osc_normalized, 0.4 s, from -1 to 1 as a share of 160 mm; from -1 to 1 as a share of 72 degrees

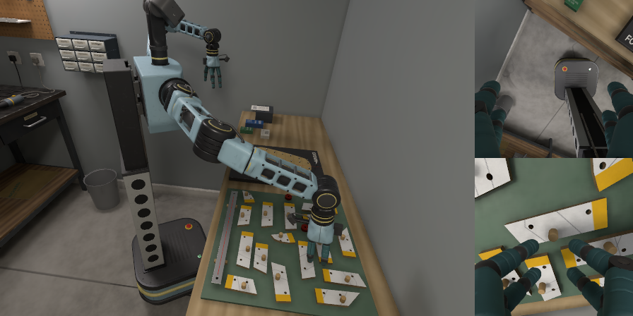R 334 -724 63, 9 -10 -99, 71 70 0, 31, tips 19 -24 131, 19 24 131, -19 23 131, -19 -23 131. L 342 227 293, 0 0 -100, 0 -100 0, 112, tips 19 66 131, 19 -66 131, -19 -66 131, -19 66 131. Base. Camera -98 -1049 678, 36 76 -54, 91 -40 5

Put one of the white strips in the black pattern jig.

[0.004, -0.004, -0.059, 0.000, 0.000, 0.000, 0.61, 0.000, 0.030, 0.000, 0.000, -0.030, -0.001, 0.000, -0.034, 0.000, 0.000, 0.033, -0.001, 0.000, 0.000, 0.000, 0.000, 0.000, 0.000, -1.00, 0.000, 0.000, 0.000, 0.000, 0.000, 0.000, 0.000, 0.000, 0.000, 0.000, 0.000, 0.000, 0.000, 0.000, 0.000]
